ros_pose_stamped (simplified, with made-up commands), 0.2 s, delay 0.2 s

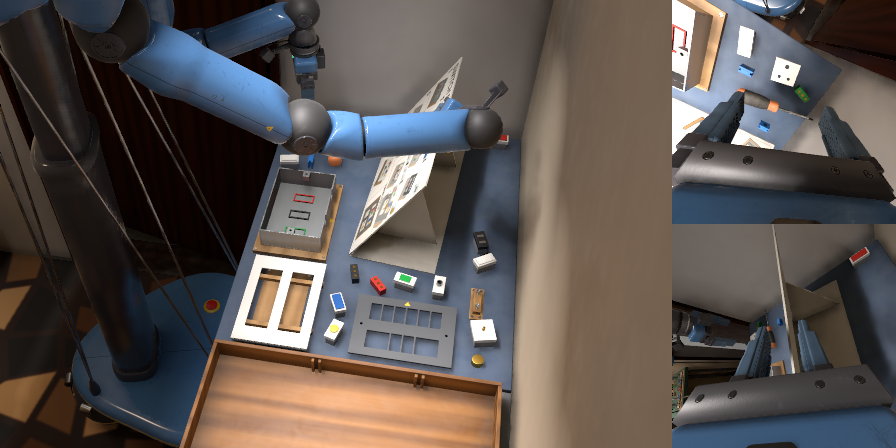R 666 -22 1108, -6 81 -58, 81 -30 -51, 36. L 383 232 980, 0 0 -100, -5 100 0, 94. Base. Camera 326 -1262 2214, 6 66 -75, 100 -9 0
right_pose: {position: {x: 0.6656, y: -0.0224, z: 1.1080}, orientation: {x: -0.785, y: -0.416, z: -0.185, w: 0.421}}
right_gripper: {position: 0.0359}
left_pose: {position: {x: 0.3833, y: 0.2320, z: 0.9805}, orientation: {x: 0.026, y: -1.000, z: 0.000, w: 0.000}}
left_gripper: {position: 0.0940}
base: {forward: 0.0000, left: 0.0000, turn_left: 0.000}

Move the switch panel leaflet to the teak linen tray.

right_pose: {position: {x: 0.6640, y: 0.0005, z: 1.0797}, orientation: {x: -0.779, y: -0.426, z: -0.179, w: 0.423}}
left_pose: {position: {x: 0.3838, y: 0.2322, z: 0.9802}, orientation: {x: 0.026, y: -1.000, z: 0.000, w: 0.000}}
base: {forward: 0.0002, left: 0.0001, turn_left: 0.000}
